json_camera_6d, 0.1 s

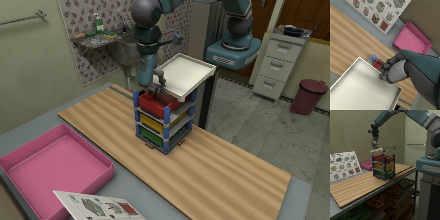R -12 -75 656, 44 35 83, -58 82 -3, 0, tips 15 38 124, 23 53 126, 6 55 125. Base. Camera 1486, 2 -78 -63
{"arm": {"position": [-0.012, -0.075, 0.656], "rotation": [0.688, 0.465, -0.558, -0.578, 0.815, -0.034], "gripper": 0.000, "thumb": [0.015, 0.038, 0.124], "index": [0.023, 0.053, 0.126], "middle": [0.006, 0.055, 0.125]}, "base": [0.000, 0.000, 0.000]}

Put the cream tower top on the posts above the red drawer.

{"arm": {"position": [-0.024, -0.085, 0.667], "rotation": [0.760, 0.412, -0.503, -0.514, 0.855, -0.075], "gripper": 0.000, "thumb": [0.017, 0.058, 0.117], "index": [0.021, 0.042, 0.121], "middle": [0.006, 0.048, 0.121]}, "base": [0.000, 0.000, 0.000]}
